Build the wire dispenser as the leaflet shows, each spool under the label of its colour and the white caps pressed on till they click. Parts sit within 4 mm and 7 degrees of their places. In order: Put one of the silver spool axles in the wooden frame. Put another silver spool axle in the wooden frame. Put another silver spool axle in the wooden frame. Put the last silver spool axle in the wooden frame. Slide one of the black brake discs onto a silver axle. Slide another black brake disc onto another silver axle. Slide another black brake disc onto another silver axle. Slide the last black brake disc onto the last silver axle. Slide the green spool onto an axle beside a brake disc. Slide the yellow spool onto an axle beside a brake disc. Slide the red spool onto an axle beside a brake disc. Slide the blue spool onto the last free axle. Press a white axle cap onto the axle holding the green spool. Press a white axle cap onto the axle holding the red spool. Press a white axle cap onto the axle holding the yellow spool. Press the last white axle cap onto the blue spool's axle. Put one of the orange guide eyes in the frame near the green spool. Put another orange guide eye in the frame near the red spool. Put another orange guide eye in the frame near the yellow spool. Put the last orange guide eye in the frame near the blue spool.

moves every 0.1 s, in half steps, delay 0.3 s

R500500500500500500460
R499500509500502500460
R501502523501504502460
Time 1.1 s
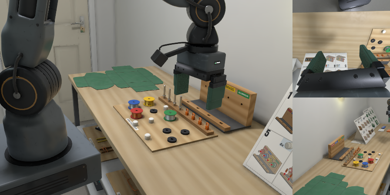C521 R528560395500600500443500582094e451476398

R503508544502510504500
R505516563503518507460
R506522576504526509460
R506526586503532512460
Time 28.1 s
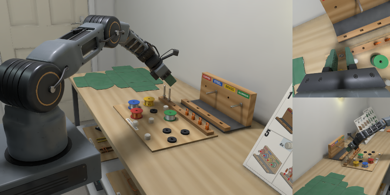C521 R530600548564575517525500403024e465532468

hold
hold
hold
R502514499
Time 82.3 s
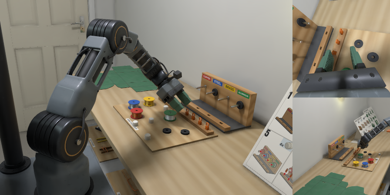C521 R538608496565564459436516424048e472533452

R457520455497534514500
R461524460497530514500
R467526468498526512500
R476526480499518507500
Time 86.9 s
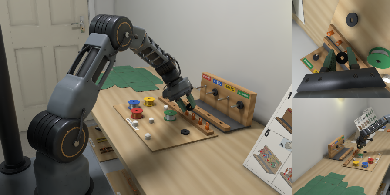C521 R545609497554582479422557525032e475529446

R533498521528518479500
R532500519528518479500
R532502519528516479500
R532504519528516479500
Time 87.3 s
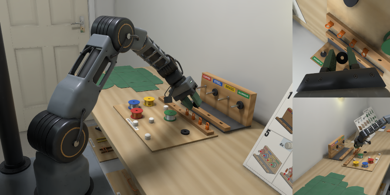C521 R552609502564576489436561547032e477530446

R534506518528516479500
R533508517525516481500
R530510514520514485500
R527508513515508489500
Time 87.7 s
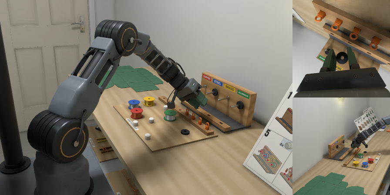C521 R559610506573568495452557567032e479533448

R527504513508504494500
R522500510
R513500505
R507500501
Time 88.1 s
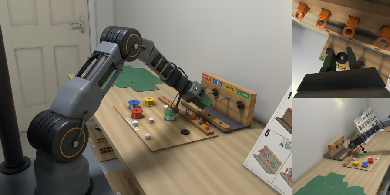C521 R565611509579561497463551578032e482538451

hold
hold
hold
R509498505502500499500
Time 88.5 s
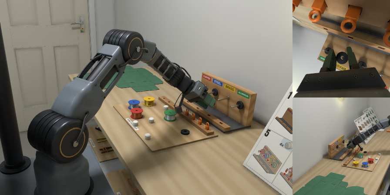C521 R568611510580561497464551578032e483540452

R517496510
R527496513501498497500
R530498514
R532498515
R535498516
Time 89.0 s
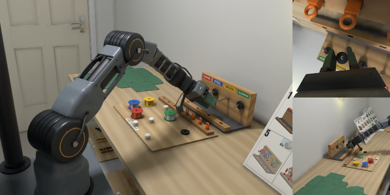C521 R570611511580560498464550578032e484542453

R540498518
R543500521
R536500518
R525498513
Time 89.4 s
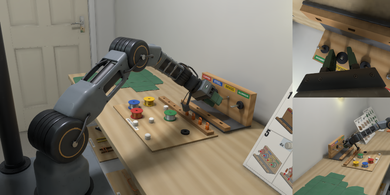C521 R577610515580560498464551578032e488547455

R516500508
R510500502
R503500501
hold
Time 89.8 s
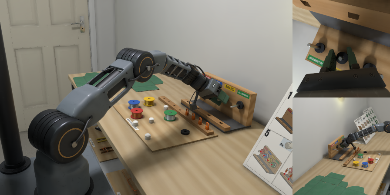C521 R584610518580559498464551578032e492556457

hold
hold
hold
hold
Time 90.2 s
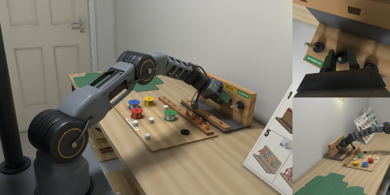C521 R586610519580559499464551578032e493557458

hold
R500500500501500502516
hold
hold
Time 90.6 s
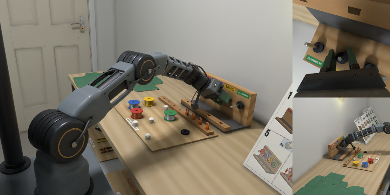C521 R586610519581559499464551578032e493557458

hold
hold
hold
hold
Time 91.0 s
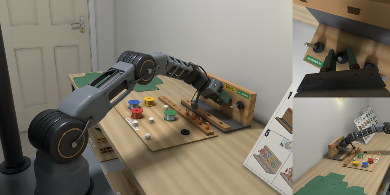C521 R586610519580560499464550578033e493557458

hold
R494500496
R483500490
R470496485498496505500
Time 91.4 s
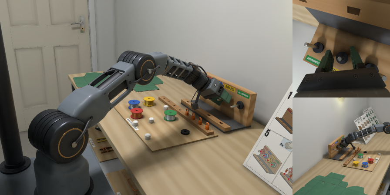C521 R586610519580560499464550578048e493557458

R458492478495492513500
R453492472491488521500
R452494468489484526500
R452496464489482531500
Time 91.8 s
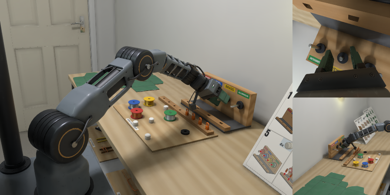C521 R582610517579561499462550578048e491552456

R453498461490482532500
R453500461490482532500
R453502459490482532500
R453506459489480531500
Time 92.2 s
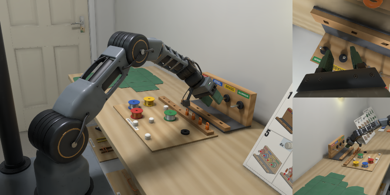C521 R572609510567574502445547569048e487540450

R454508457491480530500
R454510457492480532500
R454512457492480532500
R452516457490480532500
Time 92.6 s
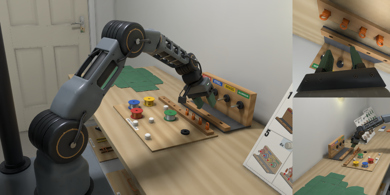C521 R562609501548587504427538557048e484532443

R451520455490480532500
R453522455492480532500
R455524456493480529500
R460526462495482524500
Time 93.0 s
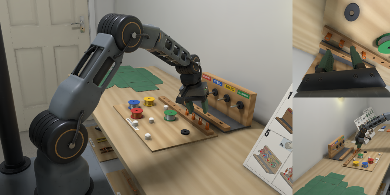C521 R551612492527596504413523543048e482528438

R468528470495486519500
R479530481495490515500
R492528490
R498522494499498503500
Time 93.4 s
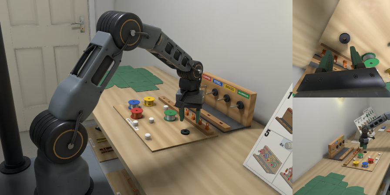C521 R542617483507600501405506529048e482526434

R499514498
hold
hold
hold
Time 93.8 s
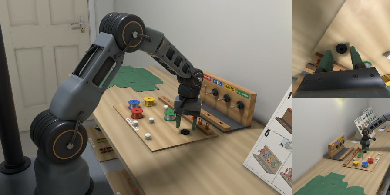C521 R539622480500600499403500525048e484527435

R498510501500502500500
R498522501
R498526501
R500520500
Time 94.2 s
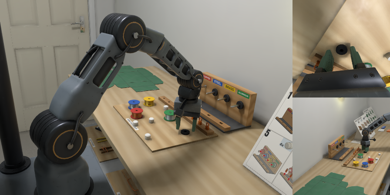C521 R539623480500600499403500525048e484527435

R500512500
R500508500
hold
hold
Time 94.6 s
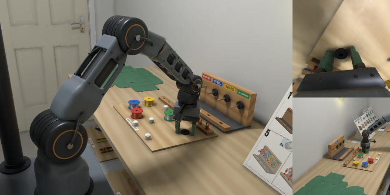C521 R539628480500600499403500525048e486529436

R500506500500500500460
R500506500500500500460
R500506500500500500460
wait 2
R500506500498500501462
R498506501500500500500
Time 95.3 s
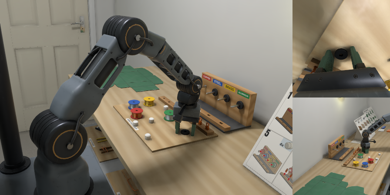C521 R538628480500600500403500525043e486529436

hold
R500498500
R501484502
R502470510500498494500
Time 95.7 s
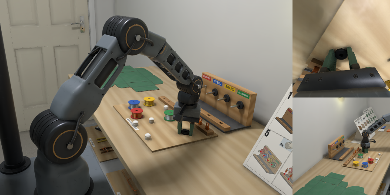C521 R539628480500600499403500526032e486529436

R503462523499494483500
R508462534497492473500
R508466540495490467500
R510468546496488465500
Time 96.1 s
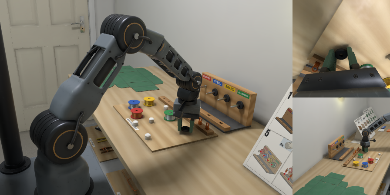C521 R539624482503600499403503524032e485528436

R509472548498488464500
R509476546498488464500
R509478546498486464500
R507478549500486463500
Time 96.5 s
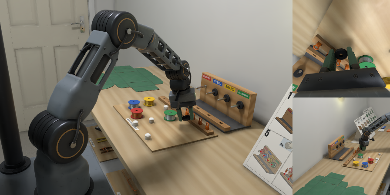C521 R541617491527596498405527516032e479526438

R507482549500486463500
R507484549501486465500
R507484549501486465500
R506484550500486463500
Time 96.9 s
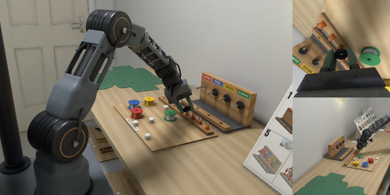C521 R543612501552586501415552506032e474526441

R506486550500486463500
R506490550500484463500
R506490550501484465500
R506490552501484465500
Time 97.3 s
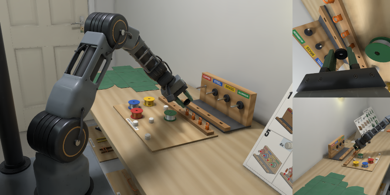C521 R544609512572569508431572498032e472528446

R506492552501484465500
R504496550501484465500
R505496552502484464500
R505498552502482464500
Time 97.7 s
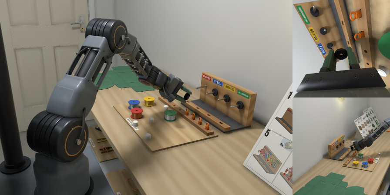C521 R545607523586549517452587491032e471532452

R505500552501482465500
R506502552501482467500
R510504550502484469500
R514504544501486471500
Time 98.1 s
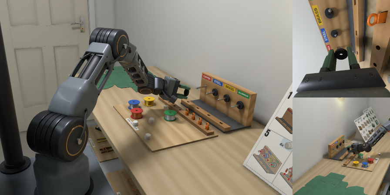C521 R546607534592525529477597487032e472540459

R517506541501486476500
R522504532502490484500
R524502520501496493500
R522500510
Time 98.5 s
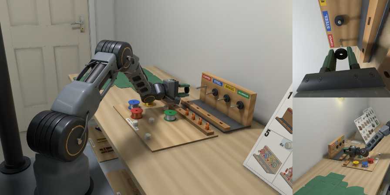C521 R549607545592504540501599487032e475550465

R513500505
R507500501
hold
hold
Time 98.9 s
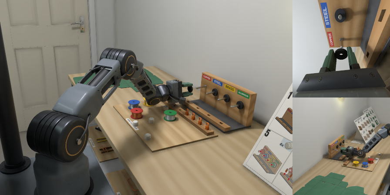C521 R553608549590499543506599488032e478557467

R500500500
hold
R505500502
R513500505
R522502510497498499500
R527502513
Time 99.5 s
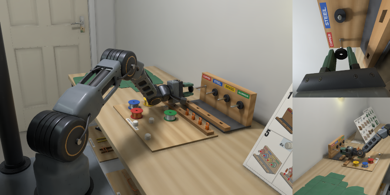C521 R554608550590500543506599488032e478558467

R530502514500500500500
R532500515
R537498517
R543498519
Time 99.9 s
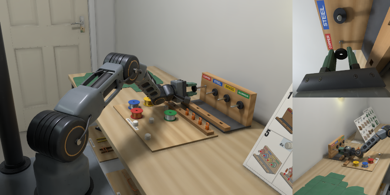C521 R559608552590500543507599487032e480561468

R541498520
R532500515
R521500509
R510500504
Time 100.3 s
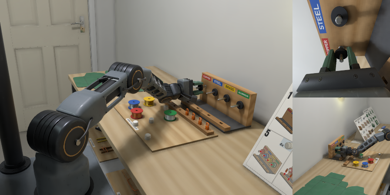C521 R567608556590500543506599487032e483569469

hold
hold
R502498499500500500534
hold
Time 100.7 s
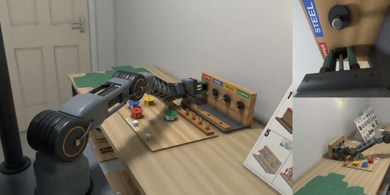C521 R571608558590500543507599487032e485576469

R500500500
hold
hold
hold
hold
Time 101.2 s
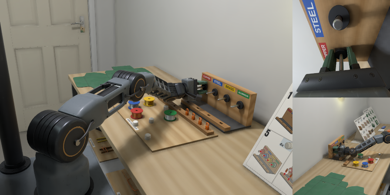C521 R571608558590500543507599487035e486576469

hold
R497500499
R487500495
R476498488497500503500
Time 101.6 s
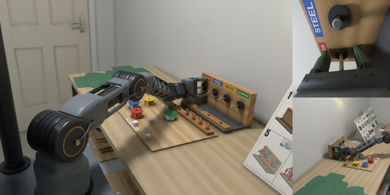C521 R571608558590500543507599487066e486577469

R472500486491502510500
R473502483486502519500
R473506481482502525500
R471504477479502528500
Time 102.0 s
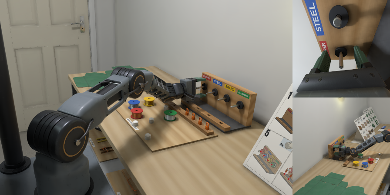C521 R568608557590501543506599486066e484572469

R471506477478502531500
R470506476477500533500
R470506474477498533500
R468504470479498533500
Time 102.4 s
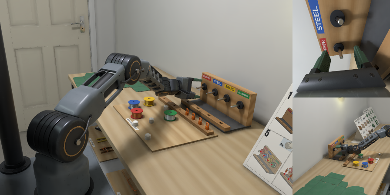C521 R562609552589521540489596474066e481559467

R467506468480496534500
R469506467482496534500
R469506467481496532500
R466504466482494534500
